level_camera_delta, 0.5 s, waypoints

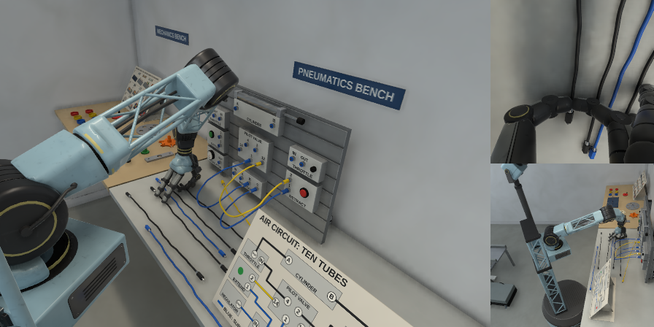R -223 763 1115, -3 100 -3, -73 -4 -68, 0, tips 0 -11 157, 30 118 163, 0 7 159, -30 116 164. Base. Camera 769, 3 49 87, 100 -5 0

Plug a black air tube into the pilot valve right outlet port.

R501475501500500500500t500510494i500484511m500484490r500489508 B500500500
